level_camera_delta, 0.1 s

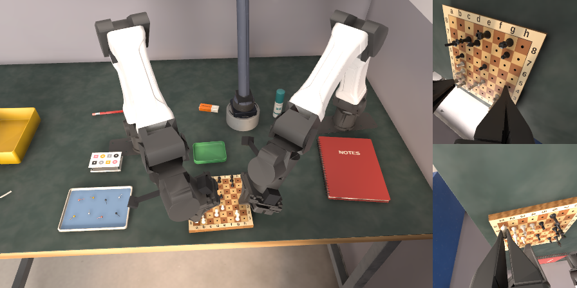R -51 685 409, 47 88 8, -11 -3 99, 7. L 59 696 464, -40 89 -21, 90 43 8, 0. Camera 720, 0 73 68, 100 0 0

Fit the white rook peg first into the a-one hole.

R500501500500500499496 L500500500500500500500
